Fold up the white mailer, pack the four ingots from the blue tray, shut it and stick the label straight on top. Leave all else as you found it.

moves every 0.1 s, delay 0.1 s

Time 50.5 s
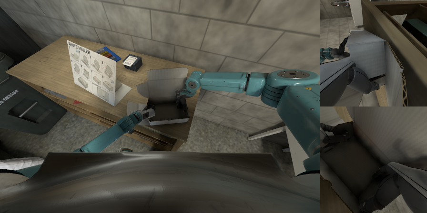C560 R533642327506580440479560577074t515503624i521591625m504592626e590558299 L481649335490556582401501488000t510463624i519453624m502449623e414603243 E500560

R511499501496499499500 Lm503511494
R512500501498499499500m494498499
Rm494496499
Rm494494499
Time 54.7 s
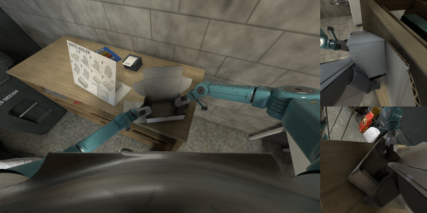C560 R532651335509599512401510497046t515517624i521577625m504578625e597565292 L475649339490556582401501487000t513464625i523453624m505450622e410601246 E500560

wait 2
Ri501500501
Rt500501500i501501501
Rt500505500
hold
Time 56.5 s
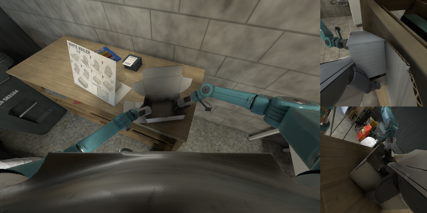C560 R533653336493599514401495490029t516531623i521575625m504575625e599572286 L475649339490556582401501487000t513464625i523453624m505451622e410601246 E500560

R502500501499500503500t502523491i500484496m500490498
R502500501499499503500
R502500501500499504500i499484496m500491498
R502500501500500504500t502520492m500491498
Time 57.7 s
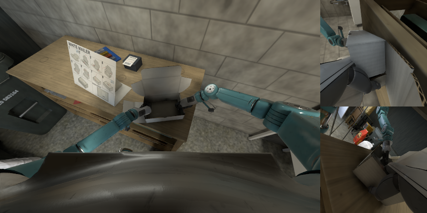C560 R535653336484598513402486489004t516544621i521562624m504564624e599575284 L475649339489556582401500487000t514464625i523453624m506451622e410601246 E500560

R497501500502501491500i499487496m501492498
R496501500504502489500e502485510
R497501500504502488500t501520491i499487495
R497501500504502488500
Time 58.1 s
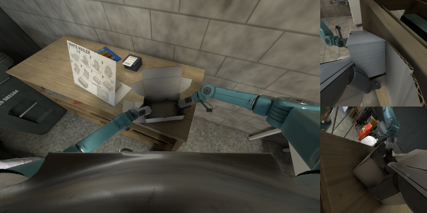C560 R535653336497599517400498491004t516543622i520561624m505562624e600571286 L475649339489556582401500487000t514464625i523453624m506451622e410601246 E500560

R497502500504502488500
R498502500503501491500t502523490m500493497
hold
hold
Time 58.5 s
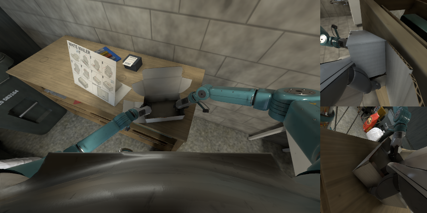C560 R534653336511597522401513493004t516542623i520561623m505562624e599566291 L475649339489556582401500487000t514464625i523453624m506451622e410601246 E500560

hold
R500501500501500501500t501522490i500489497
R499501501503499502500t501520491i500490497m500495498
R499500504507499503500t501519492i500491498
R498500507511499503500t501517492i500493498
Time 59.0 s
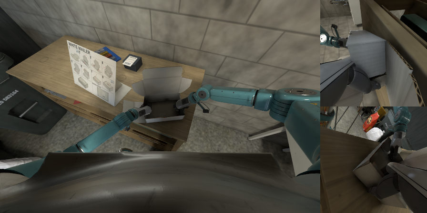C560 R534653336510597523401511493004t516542623i520560623m504562624e599566290 L475649339489556582401500487000t514464625i523453624m506451622e410601246 E500560

R498500510513499504500t500516493m500496498
R498500510514499505500t500515493i500494498
R498500510514499504500i500495498
R499501509513499504500i500496499
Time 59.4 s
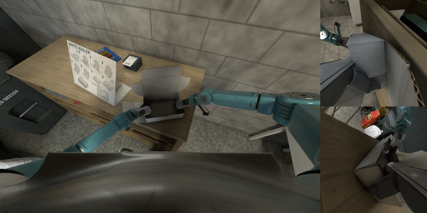C560 R533653339503592539400507493005t515541623i521560623m504562624e602567287 L475649339489556582401500486000t514464625i523453624m506452621e410601246 E500560

R499502506513499503500t501517493i500495498m500495498
R500502503514499502500t501512496i500498500m500496499 Lt511468485i496515492
R500502502514500502500t501513495i499497499
R501502501513501501500t501516494i499495499m500495498
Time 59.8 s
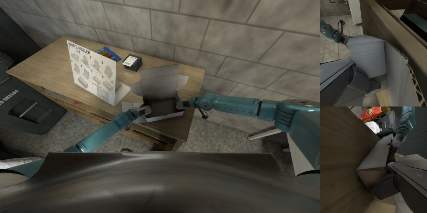C560 R533653342498583556400503492005t515541623i521560623m504563625e604572282 L474649339488556582401500486000t515464625i523452624m506452621e411601246 E500560

R501502501508500500500t502517493i499494498m500493497 Lt510468485i498514493
R501501501i500493498
hold
Li496516492
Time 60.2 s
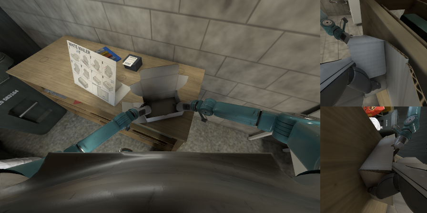C560 R533653342497576565400503492005t515542623i521561623m504563625e605577276 L475649340488556582401500486000t515464625i523451624m506452621e411601246 E500560

Rt501515494i500494498
Rt500507498i500497500m500497499
R500501501499498500500t500499500i499500500m500501500
R500501501498496500500i500501500
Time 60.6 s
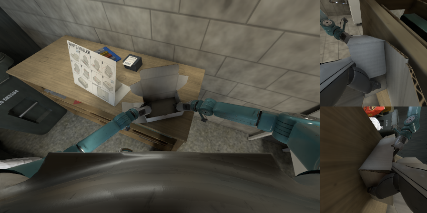C560 R533653342497576565400503492006t515541624i521561624m504563625e605578276 L475649340488556582401500486000t515464625i522451625m506452621e411601246 E500560

R500500502498496499500t500499500i500502500m500502500
R499500506498498498500t500499500i500502500m500502500
R497500512497500498500i500502500m500502500 Lt509469486i497515492m500510493
R496499517496501498500
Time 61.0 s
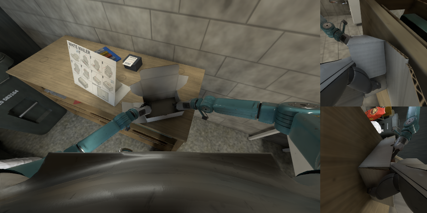C560 R532653344496578562401505488010t515539624i521564624m504566625e604572282 L475649340488556582401500486000t515464625i522451625m506452621e411601246 E500560

R495498518495501497500m500499500
R496498514496501497500m500497500
R498499507
Ri500499500
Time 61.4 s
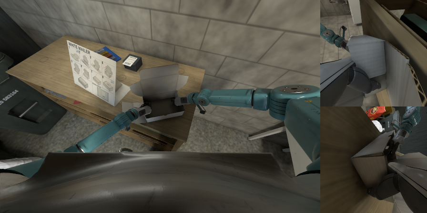C560 R531652350500582558401508489010t515539624i521564624m504565625e598565292 L475649339488556582401500486000t515464625i523451624m503452621e411601246 E500560

Lt508468486m502509494
Rt500496501i500504502
Ri500500502
R500501500m500501500
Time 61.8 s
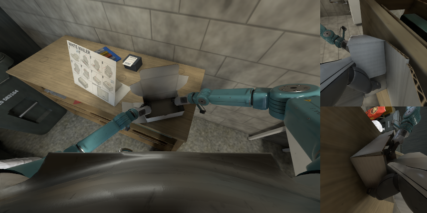C560 R531652350500582558401508489013t515537624i521566625m504564625e597564292 L475649339488556582401500486000t515464625i523451624m505452621e411601246 E500560

Rt500498500i500495500m500501500
Rt500500499i500498500m500499500
R499502494501501501500t501507497i500495498m500497499
R499502487503503502500t501515495i500492497m500495498
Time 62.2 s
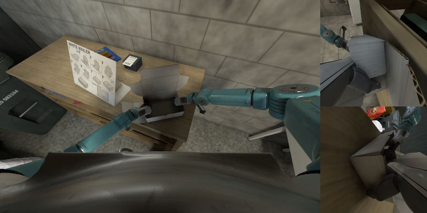C560 R531652350500582558401508489013t515536624i521563626m504564625e597564292 L475649339488556582401500486000t515464625i523451624m506452621e411601246 E500560

R502502483505505502500t502516495i500491497m500495498
R502501482506506502500t502516495i500492498
R502501485507505502500
R501501492507502502500t502512496i499493498
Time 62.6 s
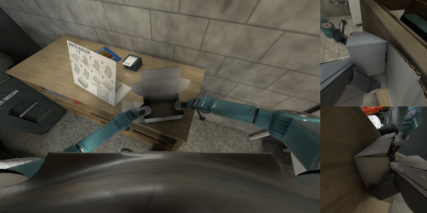C560 R531653343502577563400505497005t515540623i521560625m504561624e603577278 L475649339489556582401500487000t515463625i523452624m506451621e410601246 E500560

R500502497507500501500t502509497i499495498m500498499
R500502499508499501500t501507498i499496499 Lt507469486
R500503498509499501500t500506498i500498499m500499500
R501505498509499501500t499505498m500500501
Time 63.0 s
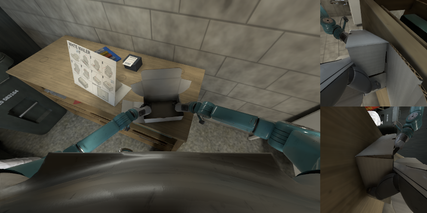C560 R531652342501572570400503498006t517539624i521560625m504561624e604583270 L475649339489556582401500487000t514463625i523452624m506451621e410601246 E500560

R501506497508499501500t498505498i500499499
Rt497504498m500501500
Ri500501500
Rt498505498i500500501
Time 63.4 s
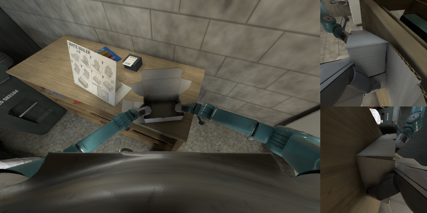C560 R531652342501569573400502499008t516538624i521560624m504562625e604586267 L475649339489556582401500487000t514463625i523452624m506451621e410601246 E500560

Rt499508498i500498500m500499500
Rt501515495i500492498m500496499 L500503500t504484495i498507497m499505497
Rt503525489i499486494m500493497 L500501499t499500500i500501500m500501500
Rt503527487i499486494 L499499499t500501500i500499500m500499500
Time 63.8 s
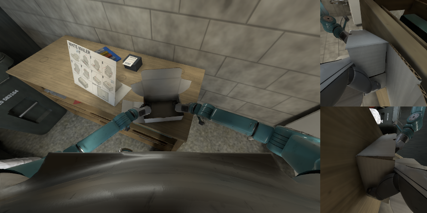C560 R531652342501569573400503499005t516539624i521559625m504561624e604586267 L475649339489556582401500487000t514464625i523452624m505451622e410601246 E500560

Rt503527487i499485494m501493497 L499497499t500501500i500498500m501498500
L500486496499499500500t501501500i500497500m501498500
L501469492497498498500t501501499i501497500m501497500
L500461487494495495500t501507499i501488501m500489502
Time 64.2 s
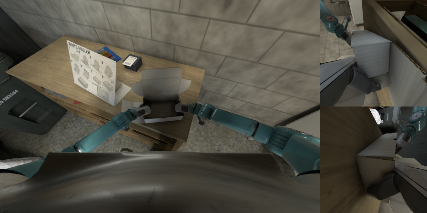C560 R531652342500568573400502498004t516540623i521559624m505560624e604586267 L474645337488557581401500486003t514467625i523449624m506449622e409601245 E500560

L500465483491492492500t501511499i500485500m499486502
L498472483488490490500t500514500i500479501m499481503
L494477484487489489500t500516500i499479501m499480502
L487483487487489490500t500517500i498480501m499479502
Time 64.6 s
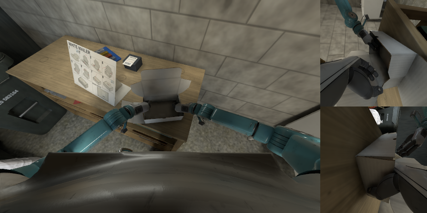C560 R531652342500568573400502498004t516540623i521559624m505560624e604586267 L474631330487570571404510473033t515479625i523430625m505431625e405599242 E500560

L480489488488490490500t500516500i498483500m499482501
L474494490488490489500m499488500
L471498491487489489500
L469500492487489490500
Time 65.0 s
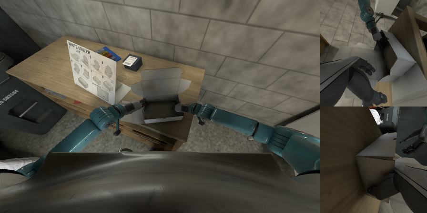C560 R531652342500568573400502498004t516540623i521559624m505560624e604586267 L465628324490583555412518457070t515496625i521411626m504410626e400597237 E500560

R502507498504499500500 L468500492487490490500
L468500492487490490500
L467501492487489489500
L467501492487489489500
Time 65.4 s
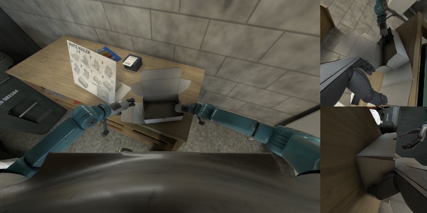C560 R531652342500568573400502498004t516540623i521559624m505560624e604585267 L451628320497593537423521440073t515497625i521410626m504409626e391590233 E500560

L467501492487490490500
L469502493487490490500
L471505494487489490500
L475510495487489490500
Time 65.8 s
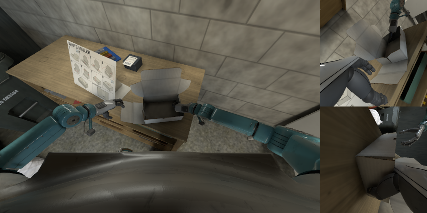C560 R531652342500568573400502498004t516540623i521559624m505560624e604585267 L438629316508598519437520425073t515497625i521410626m504409626e381580229 E500560

L480516496487490489500
L486522498487490489500
L490528499487490490500
L494531501487490490500
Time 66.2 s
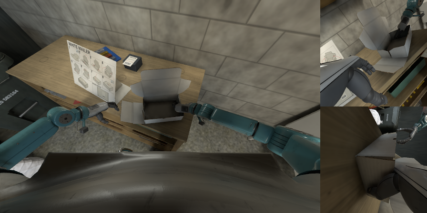C560 R531652342500568573400502498004t516540623i521559624m505560624e604585267 L431637313523597502452513413073t515497625i521410626m504409626e378576228 E500560

L496533501487489490500
L497526501490491492500
L499513500
hold
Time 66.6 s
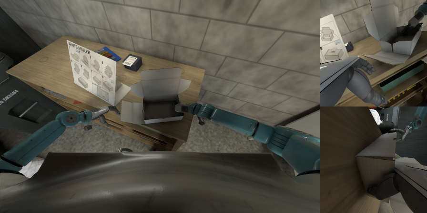C560 R531652342500568573400502498004t516540623i521559624m505560624e604586267 L429648313536593491465504406073t515497625i521410626m504409626e383582230 E500560

hold
R500500500500500500500
hold
hold
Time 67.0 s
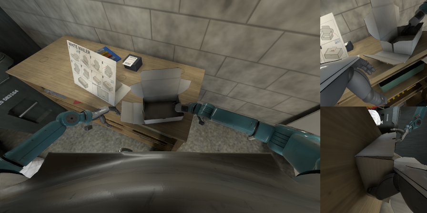C560 R531651342500570571400502498004t516540623i521559624m505560624e604585268 L429648313536593491465504406073t515497625i521410626m504409626e383582230 E500560

hold
hold
hold
hold
R500500500500500500500
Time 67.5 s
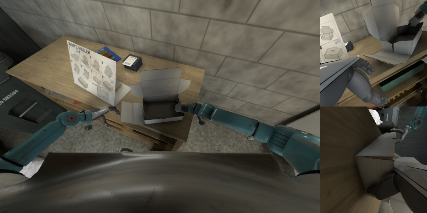C560 R531651342500569572400502498004t516540623i521559624m505560624e604585267 L429648313536593491465504406073t515497625i521410626m504409626e383582230 E500560

hold
hold
hold
Rt502518492i500490496m500495498 L516504500500499500500
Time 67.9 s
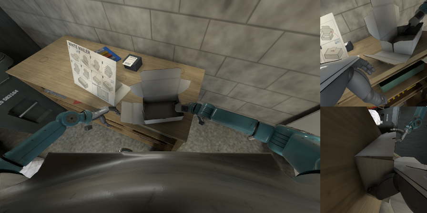C560 R531651342500569572400502498004t516540623i521559624m505560624e604585267 L429648313536593491465504406073t515497625i521410626m504409626e383582230 E500560

Rt500504499i500498500m500499500 L531508499
Rt500499500i500501500m500501500 L537509499500499499500
Rt500499500i499501500m500501500 L534507500500498499500
Rt500499500i500501500m500501500 L528504501500499498500
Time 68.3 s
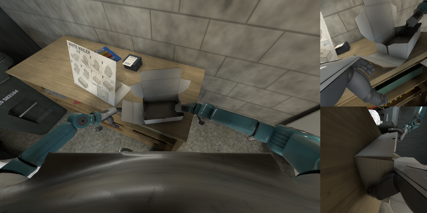C560 R531651342500569572400502498008t516538624i521560625m505561624e604585267 L441651313537593491467504406073t515497625i521410626m504409626e388587231 E500560

Ri500501500m500501500 L522500502501500497500i500499500
L514495501501500497500
Rt500501499 L508491501500500498500
L503493500500500498500
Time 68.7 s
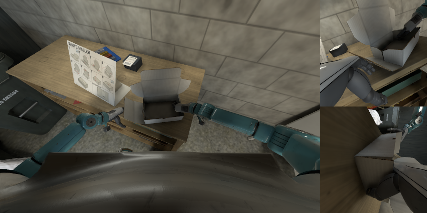C560 R531651342500569572400502498010t516537624i521561625m505563624e604585267 L449650313540591492468506406073t515497625i521409626m504409626e393592231 E500560

hold
Rm500498500 L500500500500500500500
Rm500497500
hold
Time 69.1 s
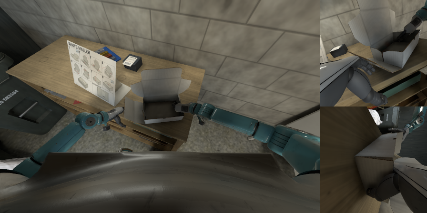C560 R531651342500569572400502498009t516537623i521561625m505562625e604585267 L450649314541591492468506406073t515497625i521409626m504409626e392591231 E500560

Rt499499500i500502500m500500499
R501501500499498499500t499492500i500505500m500504500
R501501500494497499500t499490500i500504500m500505500 Li499500499
R502499498489497499500
R502497495485498499500t500497501
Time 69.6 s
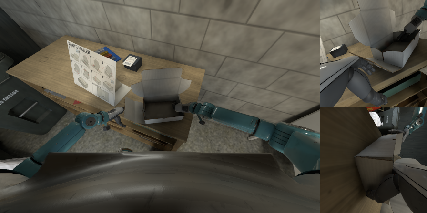C560 R531652342499572570400503496019t515531624i521565625m505564625e605582271 L450649314541591492468506406073t515497625i521409625m504409626e392591231 E500560

R502496491484499499500 Li501500501
R502496489484500499500m499500501 Li501500501
R502497486484500499500i500500501
R502498484484500499500
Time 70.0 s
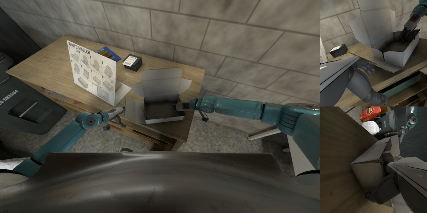C560 R532651338499585553400503493023t515528624i521566625m504566625e606570282 L450649314541591492468506406073t515497625i521409626m504409626e392591231 E500560

R502499483484500498500
R502499484485500498500
R501499490490500499500
R499500496
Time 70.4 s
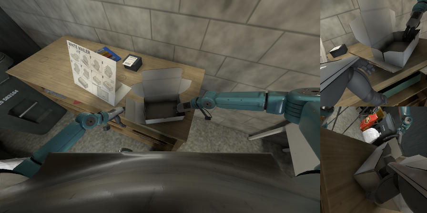C560 R533651330502595533400504493023t515528625i521566626m504566626e605562287 L450649314541591492468506406073t515497625i521409626m504409626e392591231 E500560

hold
hold
R500500500
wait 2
R500499499
hold
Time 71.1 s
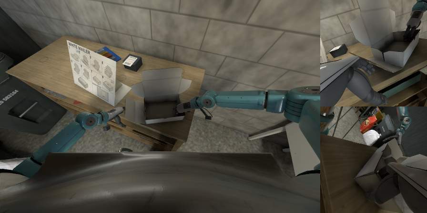C560 R533651329502596529400504492023t515528625i521566626m504566626e605562288 L450649314541591492468506406073t515497625i521409626m504409626e392591231 E500560

hold
hold
R500501500t500506500i500493500m500494500 L490481499
L479461498
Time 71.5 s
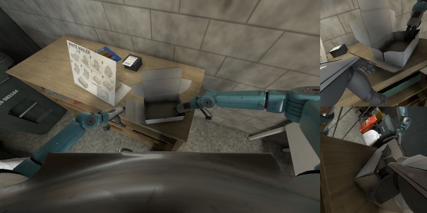C560 R533650329502596529400504492022t515528625i521565626m504566626e605561288 L450649313541591492468506406073t515497625i521409626m504409626e392591231 E500560

R500501500i500493500m500494500 L474453497
Rt500501500i500493500m500494500 L476454497500499500500
Rt500499500i500493500m500494500 L485459500
Ri500493499m500494499 L498467504500498500500
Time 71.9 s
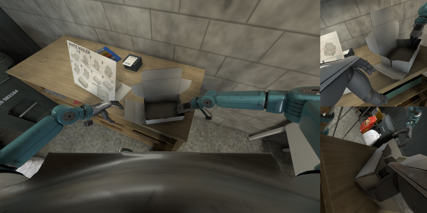C560 R533651329502596529400504493009t515533625i521557626m504558626e605562288 L439629312540591493469507405073t515497625i521410626m504409626e381580229 E500560

Rt501506498i500495498m501498499 L519479512501495500500
Rt502519494i499490496m501496498 L538489518501493501500e529535516
Rt503530488i498485492m501494496 L547493521502492501500
Rt503531487i498481491m500492495 L547494522502492501500
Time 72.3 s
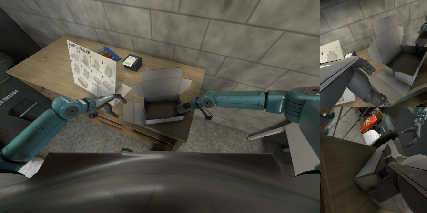C560 R533651329502596529400504492005t515534624i521553626m504555625e605562288 L449621318540591497476507403073t515497625i521410626m504409626e384584233 E500560

Rm500491495 L536496526502492500500
Ri501480491 L524498531503492499500
L516501534503493499500
L511501532503494499500
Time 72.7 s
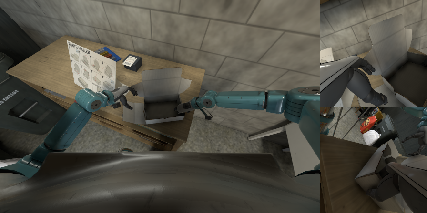C560 R533651329502596529400504493004t515536624i520554626m504555625e605562288 L463620331540591505488511401073t515497625i521410626m504409626e400596244 E500560

L506500521
L500500504
L490500480499503501500
L480499460498506501500
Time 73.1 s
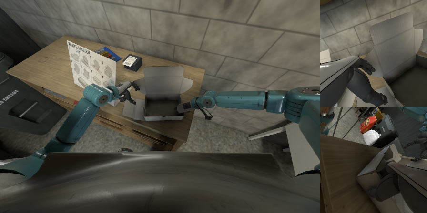C560 R533651329502596529400504493003t515536624i520554626m504554625e605562288 L465620336541591508491512401073t515497625i521410626m504409626e406598249 E500560

L471500456497509501500
L463503461497510500500
L456506469497510499500
L453507476497509499500
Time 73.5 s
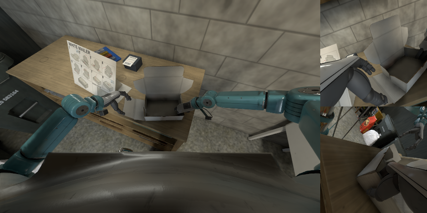C560 R533651329502596529400504493003t515536624i520554626m504554625e605562288 L451621319540592499479509403073t515497625i521410626m504409626e391590236 E500560

L463512482498507499500
L480521488498505498500
L503533495
L523541500499500498500
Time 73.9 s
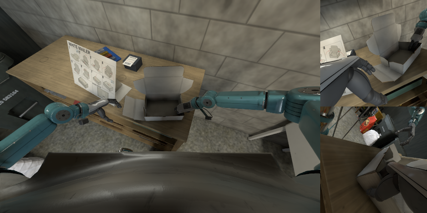C560 R533651329502596529400504493003t515536624i520554626m504554625e605562288 L439628312542591493470507405073t515497625i521410626m504409626e379576229 E500560

L533545503499499498500
L532543503499498498500
L520526502
Rt502528488i500478490m501492497 L507509500
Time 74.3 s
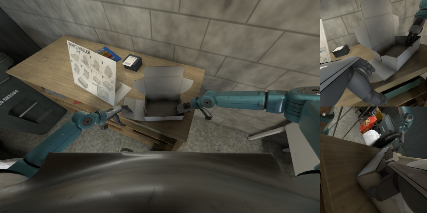C560 R533651329502596529400504493003t515536624i520554626m504554625e605562288 L452646313545589492472506404073t515497625i521410626m504409626e390589230 E500560

hold
hold
hold
hold
R500501500 L488481506501505502500
